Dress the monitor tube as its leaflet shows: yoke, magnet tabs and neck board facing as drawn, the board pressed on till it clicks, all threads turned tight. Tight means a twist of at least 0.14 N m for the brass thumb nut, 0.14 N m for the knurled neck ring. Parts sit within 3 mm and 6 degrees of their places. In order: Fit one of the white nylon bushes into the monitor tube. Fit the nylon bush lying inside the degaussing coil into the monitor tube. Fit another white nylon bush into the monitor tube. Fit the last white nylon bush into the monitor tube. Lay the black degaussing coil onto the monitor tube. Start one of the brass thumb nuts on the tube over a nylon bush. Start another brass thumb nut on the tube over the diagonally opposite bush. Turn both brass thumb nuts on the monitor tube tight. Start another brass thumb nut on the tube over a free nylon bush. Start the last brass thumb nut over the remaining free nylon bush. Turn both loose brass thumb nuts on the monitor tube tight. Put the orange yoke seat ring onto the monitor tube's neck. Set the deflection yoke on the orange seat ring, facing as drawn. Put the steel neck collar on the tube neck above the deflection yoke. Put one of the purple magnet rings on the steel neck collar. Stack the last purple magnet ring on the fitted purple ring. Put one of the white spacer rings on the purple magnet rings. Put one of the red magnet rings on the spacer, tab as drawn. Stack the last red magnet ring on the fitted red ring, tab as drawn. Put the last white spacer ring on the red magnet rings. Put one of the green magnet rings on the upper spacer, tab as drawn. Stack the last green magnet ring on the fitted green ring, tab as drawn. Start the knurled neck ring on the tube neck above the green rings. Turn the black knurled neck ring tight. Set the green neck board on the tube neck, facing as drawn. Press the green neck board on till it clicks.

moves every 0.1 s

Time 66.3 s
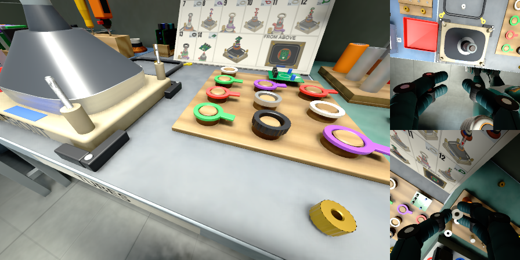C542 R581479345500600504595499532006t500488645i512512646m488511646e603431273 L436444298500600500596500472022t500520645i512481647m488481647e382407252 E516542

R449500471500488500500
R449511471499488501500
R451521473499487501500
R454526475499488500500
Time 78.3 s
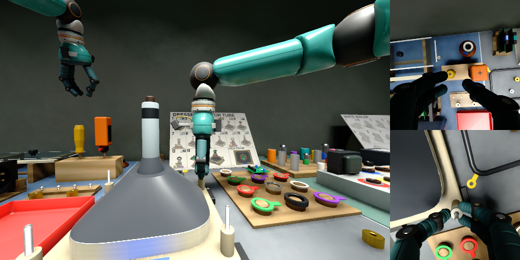C502 R505530332498600500510500599011t500485645i512514646m488513646e577460311 L400470367491594533600508502022t500520645i512481647m488481647e397438277 E493502

hold
Rm500503500
Rt500499500m500502500
Rt500499500i500501500m500502500
hold
Ri500501500
hold
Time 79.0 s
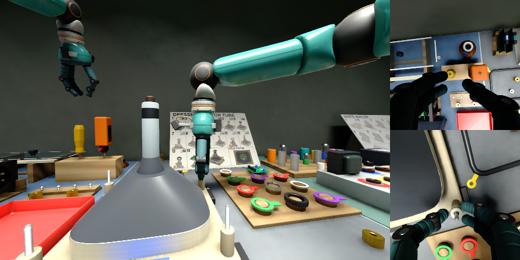C502 R505530332498600500510500599019t500481645i512518646m488518646e577460311 L400470367491594533600508502022t500520645i512481647m488481647e397438277 E493502

hold
Lt500505501i500496501m500496501
Lt500526504i500475504m500475504
Lt500555498i500444498m500444498
Lt500567484i500435488m500435488
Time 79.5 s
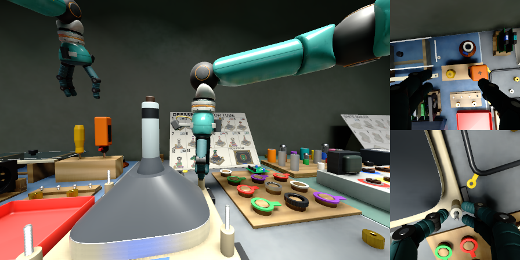C502 R505530332498600500510500599020t500481645i512518646m488518646e577460311 L400470367491594533600508502097t500558648i512444650m488444650e397438277 E493502

Lt500555477i500445480m500445480
Lt500532481i500465481m500465481
Lt500512491
Lt500507494
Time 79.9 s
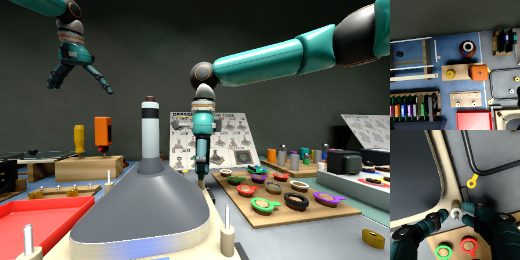C502 R505530332498600500510500599020t500481645i512518646m488518646e577460311 L400470367491594533600508502126t500598630i512399630m488399630e397438277 E493502

Lt500506494
Lt500503497
R500496500t500499500i500501500m500501500
R500487500
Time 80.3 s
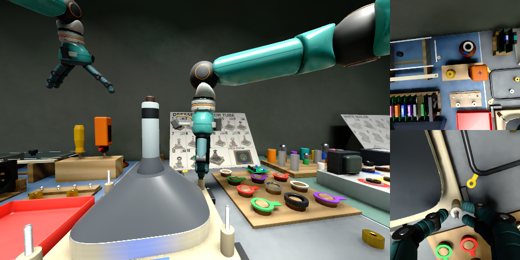C502 R505529332498600500510500599020t500481645i512518646m488518646e577460310 L400470367491594533600508502126t500602626i512398629m488398629e397438277 E493502

R496481502500495500500t500499500
R491479504500486499500
R483485509500475499500
R474495514500465500500e472502505
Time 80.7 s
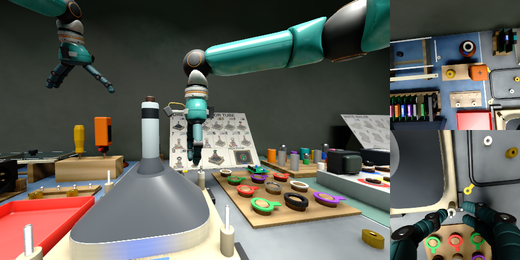C502 R499522335498600500483500599021t500480645i512519647m488519646e572457311 L400470367491594533600509502126t500602626i512398629m488398629e397438277 E493502

R469505516500460500500e464507506
R469508516501458499500e462510505
R470511516501458499500e462512503
R469510516501458500500e462513501
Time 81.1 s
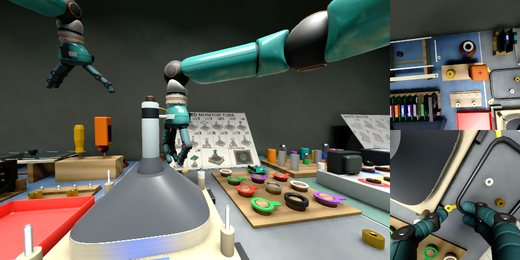C502 R486525342500600499428500570022t500480645i512519647m488519646e556462313 L400470367491594533600509502126t500602626i512398629m488398629e398438277 E493502

R470512516500458500500e462513498
R471515515500458500500e461513496
R472513515501460501500
R475514513501464501500
